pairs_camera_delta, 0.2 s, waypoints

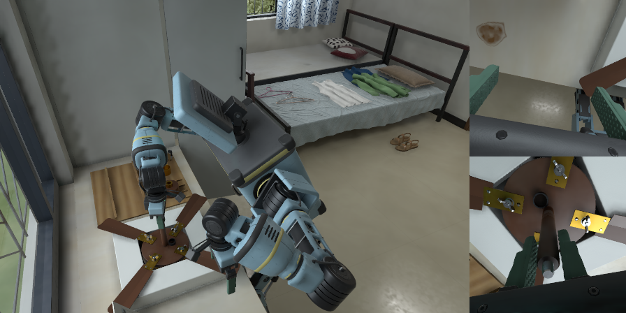R -264 236 1206, 0 81 58, 8 58 -81, 25. L -34 314 915, 0 81 58, -40 -53 75, 110. Base. Camera 1089, 0 -82 -58

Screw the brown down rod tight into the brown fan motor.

R: position x=-1 y=+0 z=+1 rotation rx=+0.5 ry=+0.1 rz=+0.3 grip=+16 | L: position x=+0 y=+0 z=+0
